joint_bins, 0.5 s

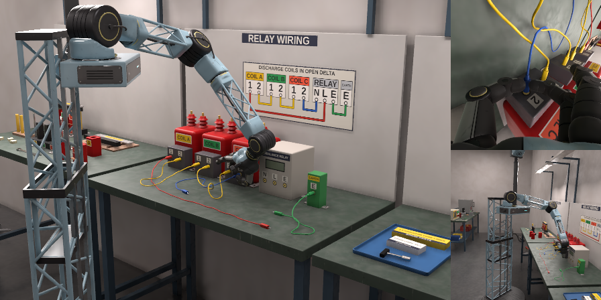R joints -55 98 -40 83 -66 -83 4, 537 438 59, -34 63 -69, -54 47 70, 5, tips 0 -13 159, 30 94 176, 0 15 160, -30 94 177. Torso joints 925. Base. Camera 459 -1898 763, 1 97 -24, 100 -1 0

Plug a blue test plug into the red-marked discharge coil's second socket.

128 126 131 137 135 128 120 16 128 116 134 128 128 128 128 146 138 128 128 128 128 128 128 128
